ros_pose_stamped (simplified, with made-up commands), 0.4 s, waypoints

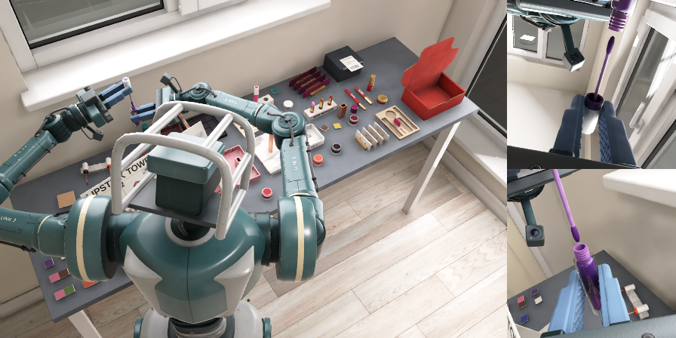R 520 212 335, -10 95 -29, 99 11 0, 15. L 515 220 447, 55 -81 20, 83 56 0, 16. Base. Camera -455 -97 1366, 60 -3 -80, -1 -100 2
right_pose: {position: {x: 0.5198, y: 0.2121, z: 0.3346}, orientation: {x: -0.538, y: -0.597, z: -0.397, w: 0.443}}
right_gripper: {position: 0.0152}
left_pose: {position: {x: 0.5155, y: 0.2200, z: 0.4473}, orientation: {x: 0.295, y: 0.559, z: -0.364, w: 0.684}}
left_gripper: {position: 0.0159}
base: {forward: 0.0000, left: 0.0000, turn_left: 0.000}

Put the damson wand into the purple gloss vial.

right_pose: {position: {x: 0.5196, y: 0.2126, z: 0.3347}, orientation: {x: -0.538, y: -0.597, z: -0.397, w: 0.442}}
right_gripper: {position: 0.0000}
left_pose: {position: {x: 0.5152, y: 0.2199, z: 0.4217}, orientation: {x: 0.296, y: 0.559, z: -0.365, w: 0.684}}
left_gripper: {position: 0.0000}
base: {forward: 0.0001, left: -0.0001, turn_left: 0.000}
